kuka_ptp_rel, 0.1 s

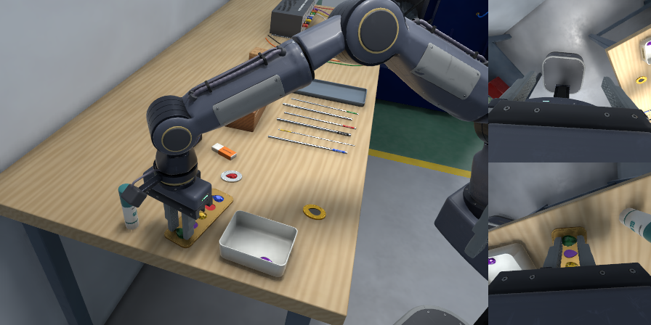R joints 27 55 3 50 -22 68 -40, 583 -477 22, 0 0 -100, 38 -93 0, 24. L joints -39 36 2 73 -16 84 43, 445 -37 269, 0 0 -100, 0 -100 0, 110. Torso joints 526. Camera 787 -46 555, -49 -61 -63, -81 59 5

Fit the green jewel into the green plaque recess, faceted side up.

R: PTP_REL {A1 -0.08, A2 0.12, A3 -0.12, A4 0.05, A5 -0.12, A6 -0.25, A7 0.13}
R: GRIP(19.2)
